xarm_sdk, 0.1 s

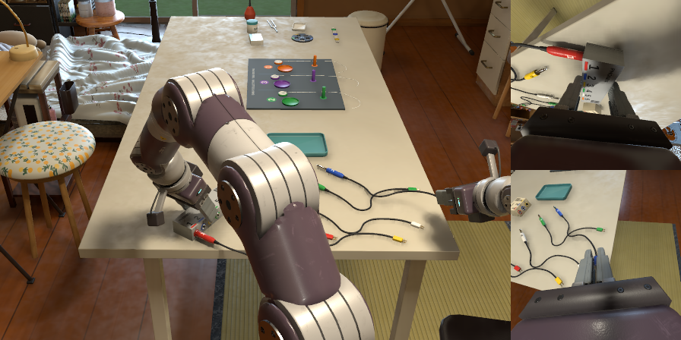R 594 -35 836, 72 40 -57, 49 -87 1, 10. L 514 454 796, 45 -20 -87, 41 91 0, 50. Camera -361 181 1500, 82 15 -56, 18 -98 0
right.set_servo_cartesian([594.2, -35.0, 836.0, 179.3, -55.4, 30.0])
right.set_gripper_position(89)
left.set_servo_cartesian([513.7, 454.1, 796.1, -179.9, 29.6, 156.0])
left.set_gripper_position(449)

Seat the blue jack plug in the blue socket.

right.set_servo_cartesian([571.5, -36.5, 817.2, 179.4, -54.8, 30.3])
right.set_gripper_position(2)
left.set_servo_cartesian([513.5, 453.8, 793.7, -180.1, 29.5, 155.9])
left.set_gripper_position(359)
